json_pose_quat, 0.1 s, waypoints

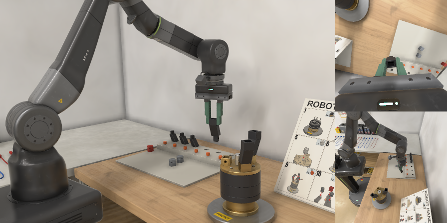R 582 -195 195, 1 3 -100, -25 97 2, 25. Base. Camera -394 -896 466, 72 67 -19, 67 -74 -4
{"arm": {"position": [0.582, -0.195, 0.195], "rotation": [0.009, -0.125, 0.992, 0.013], "gripper": 0.025}, "base": [0.000, 0.000, 0.000]}

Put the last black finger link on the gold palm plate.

{"arm": {"position": [0.534, -0.234, 0.213], "rotation": [0.001, 0.088, 0.996, 0.009], "gripper": 0.000}}
